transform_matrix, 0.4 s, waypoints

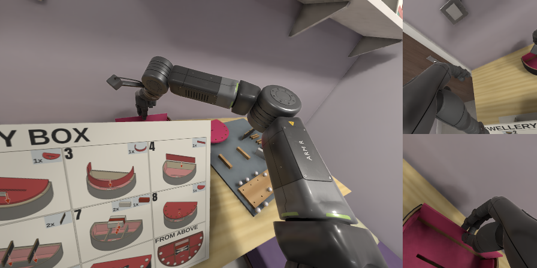R 703 -200 90, 7 0 -100, 100 -5 7, 0, tips 15 40 124, 24 54 126, 7 53 125, -10 42 58, -22 41 52. L 510 84 405, 0 0 -100, -100 0 0, 96, tips 15 12 123, 23 -106 124, 6 -106 125, -10 -40 67, -21 -39 60. Base. Head -38 22. Camera 232 -58 387, 57 -58 -59, -59 -78 20
right matrix: 0.053 0.996 0.071 0.703 0.999 -0.053 0.003 -0.200 0.006 0.071 -0.997 0.090; gripper: 0.000; thumb: 0.015 0.040 0.124; index: 0.024 0.054 0.126; middle: 0.007 0.053 0.125; ring: -0.010 0.042 0.058; little: -0.022 0.041 0.052
left matrix: 0.000 -1.000 -0.003 0.510 -1.000 0.000 0.000 0.084 0.000 0.003 -1.000 0.405; gripper: 0.096; thumb: 0.015 0.012 0.123; index: 0.023 -0.106 0.124; middle: 0.006 -0.106 0.125; ring: -0.010 -0.040 0.067; little: -0.021 -0.039 0.060
base: 0.000 0.000 0.000
head: -0.670 0.387

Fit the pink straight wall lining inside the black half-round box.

right matrix: 0.053 0.996 0.071 0.703 0.999 -0.054 0.004 -0.199 0.007 0.071 -0.997 0.085; thumb: 0.016 0.048 0.122; index: 0.023 0.050 0.124; middle: 0.006 0.050 0.123; ring: -0.010 0.042 0.057; little: -0.021 0.041 0.052
left matrix: 0.000 -1.000 -0.001 0.510 -1.000 0.000 0.000 0.084 0.000 0.001 -1.000 0.405; middle: 0.005 -0.106 0.125; ring: -0.010 -0.040 0.066
